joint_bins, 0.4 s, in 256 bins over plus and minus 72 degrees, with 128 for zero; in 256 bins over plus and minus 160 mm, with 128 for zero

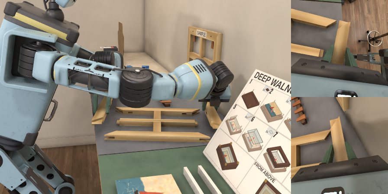R joints 102 32 -71 54 -72 72 -61, 680 -200 59, 14 61 -78, 97 -23 0, 35. L joints 86 1 -76 118 -115 79 5, 262 -168 62, -13 -56 -82, -97 24 -1, 35. Torso joints 419. Base. Camera 205 -1249 459, 19 93 -30, 98 -20 1

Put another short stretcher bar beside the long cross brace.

124 128 128 124 128 125 122 54 124 126 121 123 122 123 126 53 128 128 128 128
